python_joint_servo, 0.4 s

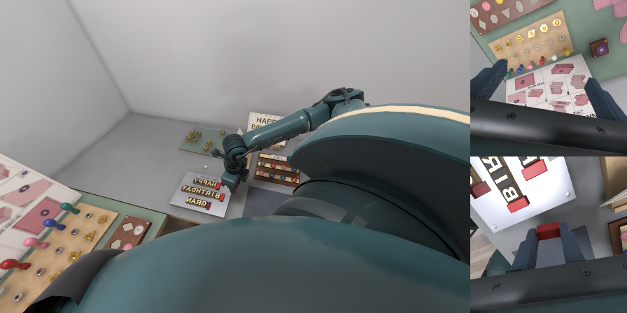R joints 59 65 -90 126 -118 76 40, 317 -250 74, 0 0 -100, 41 -91 0, 31. L joints -28 123 35 93 119 -91 21, 433 392 400, 0 0 -100, 0 100 0, 110. Torso joints 469. Base. Head -41 49. Camera 88 -51 594, 49 -43 -75, -66 -75 0
right.servo_j([1.023, 1.135, -1.569, 2.199, -2.061, 1.319, 0.704])
right.gripper.move(0.031)
left.servo_j([-0.482, 2.143, 0.608, 1.631, 2.072, -1.587, 0.369])
left.gripper.move(0.110)
torso.move(0.469)
base.move(0.000, 0.000, 0.000)
head.move(-0.716, 0.856)

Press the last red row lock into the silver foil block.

right.servo_j([1.033, 0.792, -1.565, 2.090, -2.093, 1.435, 0.751])
right.gripper.move(0.001)
left.servo_j([-0.481, 2.142, 0.608, 1.633, 2.073, -1.587, 0.370])
